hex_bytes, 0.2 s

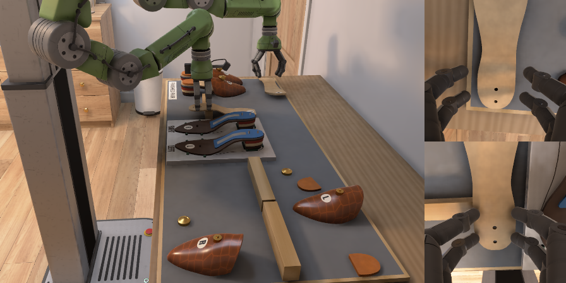R -27 505 1188, 3 100 0, 7 0 -100, 38, tips 18 -26 146, 18 28 147, -18 28 147, -18 -30 147. L 230 513 1514, 3 99 -17, -99 0 -15, 67, tips 19 42 146, 18 -41 147, -18 -41 146, -18 41 146. Base. Camera 565, 0 48 88, 100 -1 0

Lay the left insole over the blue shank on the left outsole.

81E8296D87F47FE88ED1080080080080080080080080080080080080080080080080080080077B800800800800800800800800800800800800800800800
